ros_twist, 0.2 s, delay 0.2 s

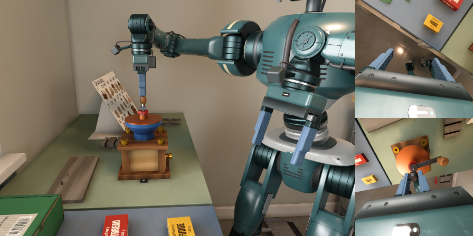R 319 -398 277, 0 -1 -100, -64 -77 1, 22. L 351 93 232, 30 -11 -95, -34 -94 0, 102. Base. Camera 845 333 444, -66 -70 -28, -73 68 0

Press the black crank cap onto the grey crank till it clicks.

right_twist: {linear: {x: 0.004, y: 0.001, z: -0.077}, angular: {x: 0.00, y: -0.02, z: 0.00}}
right_gripper: {position: 0.013}
left_twist: {linear: {x: 0.000, y: 0.000, z: 0.000}, angular: {x: 0.00, y: 0.00, z: 0.00}}
left_gripper: {position: 0.102}
cmd_vel: {linear: {x: 0.000, y: 0.000}, angular: {z: 0.00}}
